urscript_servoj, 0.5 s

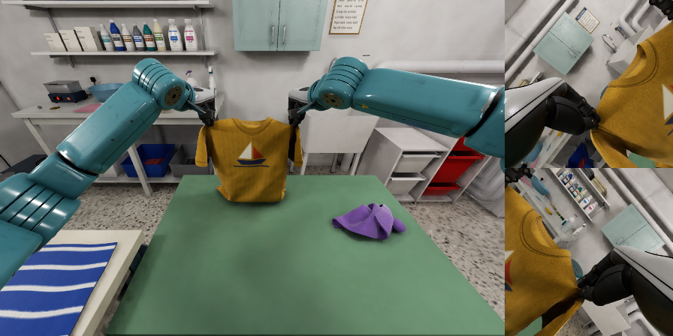R joints 113 28 -95 78 -123 50 -132, 709 -123 1160, 42 0 -91, 88 26 41, 0, tips 15 39 124, 21 50 126, 4 47 125. L joints 86 21 -50 78 35 -70 26, 709 128 1159, 42 0 -91, -88 25 -41, 0, tips 13 -43 124, 22 -46 124, 3 -51 125. Torso joints 296. Base. Head 0 34. Camera 161 0 1370, 82 0 -57, 0 -100 0
servoj([1.9757, 0.4906, -1.6649, 1.3576, -2.1510, 0.8807, -2.3087]) # right
rq_move(255) # right
set_thumb([0.015, 0.039, 0.124]) # right
set_index([0.021, 0.050, 0.126]) # right
set_middle([0.004, 0.047, 0.125]) # right
servoj([1.5068, 0.3691, -0.8659, 1.3666, 0.6138, -1.2280, 0.4555]) # left
rq_move(255) # left
set_thumb([0.013, -0.043, 0.124]) # left
set_index([0.022, -0.046, 0.124]) # left
set_middle([0.003, -0.051, 0.125]) # left
set_torso([0.296])
set_base([0.000, 0.000, 0.0000])
set_head([0.0007, 0.6010])

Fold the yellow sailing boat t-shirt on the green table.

servoj([1.9547, 0.5263, -1.6757, 1.4437, -2.1167, 0.9303, -2.2826]) # right
set_thumb([0.019, 0.069, 0.110]) # right
set_index([0.019, 0.030, 0.116]) # right
set_middle([0.005, 0.040, 0.120]) # right
servoj([1.4482, 0.4019, -0.8652, 1.4605, 0.6363, -1.3016, 0.4939]) # left
rq_move(254) # left
set_thumb([0.019, -0.071, 0.110]) # left
set_index([0.018, -0.030, 0.116]) # left
set_middle([0.005, -0.041, 0.120]) # left
